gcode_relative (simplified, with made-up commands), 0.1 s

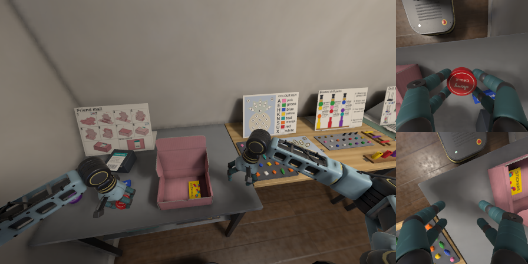R 416 -237 913, 0 9 -100, 38 92 8, 58, tips 19 -37 131, 19 37 131, -19 37 131, -19 -37 131. L 401 260 878, 1 0 -100, 12 99 0, 36, tips 19 25 130, 19 -26 131, -19 -27 131, -19 26 131. Base. Camera 136 -12 1445, 75 -11 -65, -15 -99 0

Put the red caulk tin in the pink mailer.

T1 G91 G1 X0.0 Y0.0 Z0.0 A0.0 B0.0 C0.0 S58.1
T2 G91 G1 X2.5 Y-23.3 Z3.8 A0.0 B0.2 C1.0 S21.2
